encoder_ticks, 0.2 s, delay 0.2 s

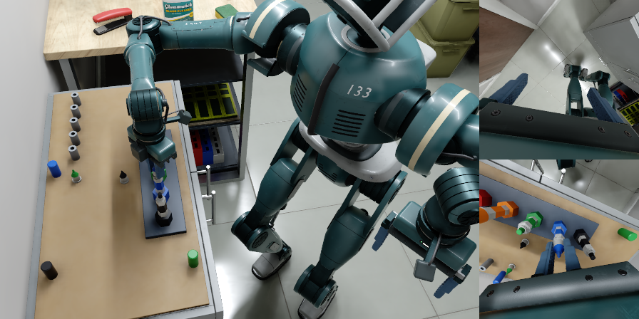R joints 75 55 -72 113 -96 99 -124, 418 -233 140, 0 0 -100, -2 100 0, 18. L joints -2 111 23 129 -61 92 -136, 298 320 276, 0 0 -100, 0 -100 0, 110. Torso joints 374. Base. Camera 751 322 939, -48 -43 -77, -70 71 4
2903,2671,1228,3339,960,3170,632,18,2029,3306,2306,3520,1353,3095,505,110,374,0,0,2048

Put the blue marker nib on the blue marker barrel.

2882,2666,1253,3338,951,3183,1261,0,2029,3306,2306,3520,1354,3095,504,110,374,0,0,2048
